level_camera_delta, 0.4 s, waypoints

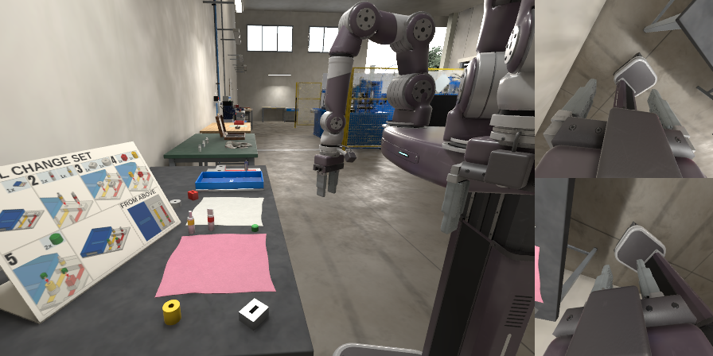R 197 290 807, -1 100 0, 78 1 63, 45. L 288 167 288, -1 100 -1, -54 0 84, 94. Base. Camera 1236, 0 29 96, 100 -1 0

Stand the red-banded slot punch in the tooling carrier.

R499500501500500500500 L499500501500500500500 B593455607
